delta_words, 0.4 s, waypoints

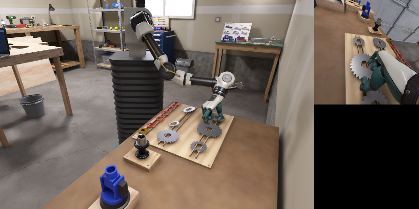R 272 479 760, 11 96 -27, -90 -3 -44, 30, tips 16 16 107, 16 79 108, 6 44 74, -10 41 66, -21 39 60. Base. Camera 1300, 0 44 90, 100 0 0

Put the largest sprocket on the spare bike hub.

R left 5 away 9 tipaway 10 ccw 26 tipleft 9t499500501i500499500m500500500r500500500l500500500 B500500500
